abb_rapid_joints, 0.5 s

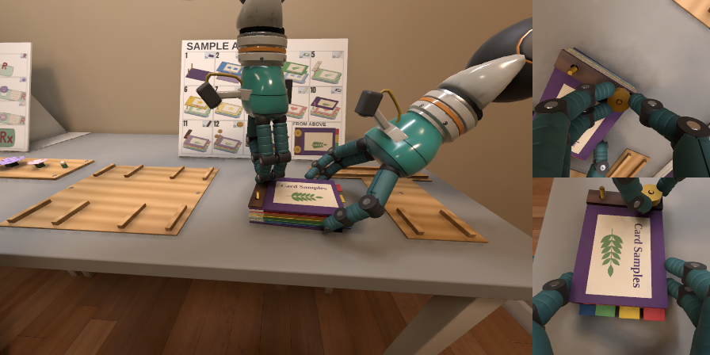R joints 65 72 -69 116 -80 38 -130, 417 -105 27, 10 67 -73, 99 -8 6, 86, tips 0 -53 145, 12 51 146, -12 49 146. L joints 93 29 -74 86 86 -88 -84, 462 -13 51, 0 0 -100, 94 34 0, 14, tips 0 16 145, 12 -14 146, -12 -16 146. Torso joints 472. Base. Head -3 30. Camera 198 -5 188, 87 -4 -50, -5 -100 0
T_ROB_R: MoveAbsJ [64.8,71.7,-68.6,116.5,-79.8,37.7,-130.3], vmax, fine, tool0;
T_ROB_R: g_MoveTo 86.4;
T_ROB_R: Set_thumb [0.0,-53.3,145.2];
T_ROB_R: Set_index [11.5,50.9,146.2];
T_ROB_R: Set_middle [-11.5,49.5,146.2];
T_ROB_L: MoveAbsJ [93.3,29.4,-74.0,86.3,86.0,-87.7,-84.3], vmax, fine, tool0;
T_ROB_L: g_MoveTo 14.0;
T_ROB_L: Set_thumb [0.0,15.8,144.9];
T_ROB_L: Set_index [11.5,-14.4,146.4];
T_ROB_L: Set_middle [-11.5,-16.2,146.0];
Set_torso [472.0];
Set_base [0.0,0.0,0.0];
Set_head [-3.0,29.9];

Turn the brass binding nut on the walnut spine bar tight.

T_ROB_R: MoveAbsJ [64.8,71.6,-68.6,116.4,-79.7,37.8,-130.3], vmax, fine, tool0;
T_ROB_R: g_MoveTo 71.9;
T_ROB_R: Set_thumb [0.0,-47.4,145.5];
T_ROB_R: Set_index [11.5,46.3,146.4];
T_ROB_R: Set_middle [-11.5,44.1,146.3];
T_ROB_L: MoveAbsJ [93.4,29.3,-74.0,86.3,85.9,-87.6,-94.3], vmax, fine, tool0;
T_ROB_L: g_MoveTo 0.3;
T_ROB_L: Set_thumb [0.0,-3.2,136.4];
T_ROB_L: Set_index [11.5,0.4,140.4];
T_ROB_L: Set_middle [-11.5,-1.7,140.6];
Set_base [0.1,0.1,0.0];
